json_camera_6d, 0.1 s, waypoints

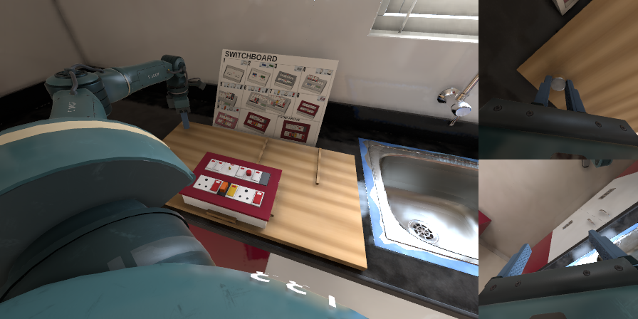R 635 287 -60, 0 73 69, -68 -50 54, 110. L -207 -141 751, 0 72 69, 33 66 -68, 26. Base. Head 47 43. Camera 469, 0 -73 -69
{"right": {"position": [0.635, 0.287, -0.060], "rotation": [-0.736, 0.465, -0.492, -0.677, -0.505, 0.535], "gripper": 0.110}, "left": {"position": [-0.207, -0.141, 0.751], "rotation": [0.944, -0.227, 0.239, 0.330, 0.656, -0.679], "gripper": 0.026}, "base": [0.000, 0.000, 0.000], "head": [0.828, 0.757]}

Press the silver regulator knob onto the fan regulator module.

{"right": {"position": [0.635, 0.288, -0.059], "rotation": [-0.736, 0.465, -0.492, -0.677, -0.505, 0.535], "gripper": 0.110}, "left": {"position": [-0.147, -0.098, 0.672], "rotation": [0.938, -0.245, 0.246, 0.347, 0.656, -0.670], "gripper": 0.015}, "base": [0.000, 0.000, 0.000], "head": [0.825, 0.756]}
